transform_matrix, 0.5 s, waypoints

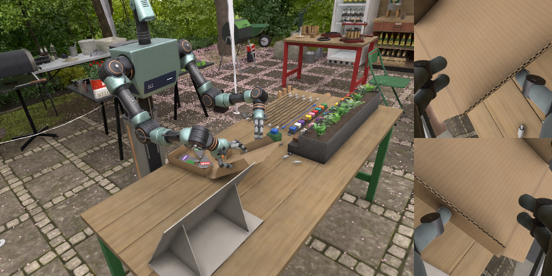R 648 -92 158, 30 65 -70, 37 59 72, 78, tips 0 -47 145, 12 49 147, -12 49 147. L 644 108 155, 32 -64 -70, -39 58 -71, 78, tips 0 47 146, 12 -49 147, -12 -48 147. Base. Camera 1219 -948 832, -57 67 -48, 79 61 -8
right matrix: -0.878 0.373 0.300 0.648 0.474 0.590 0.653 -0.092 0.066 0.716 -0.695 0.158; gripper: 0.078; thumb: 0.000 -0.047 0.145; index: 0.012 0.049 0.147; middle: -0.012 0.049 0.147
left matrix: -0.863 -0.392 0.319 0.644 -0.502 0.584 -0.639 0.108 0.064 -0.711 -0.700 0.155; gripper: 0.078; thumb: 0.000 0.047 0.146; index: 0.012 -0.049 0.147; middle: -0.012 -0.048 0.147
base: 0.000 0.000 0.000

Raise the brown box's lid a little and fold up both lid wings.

right matrix: -0.370 0.882 0.293 0.647 0.746 0.094 0.660 -0.114 0.554 0.463 -0.692 0.165; thumb: 0.000 -0.046 0.146
left matrix: -0.345 -0.883 0.318 0.642 -0.754 0.059 -0.654 0.129 0.559 -0.466 -0.686 0.164; gripper: 0.074; thumb: 0.000 0.043 0.146
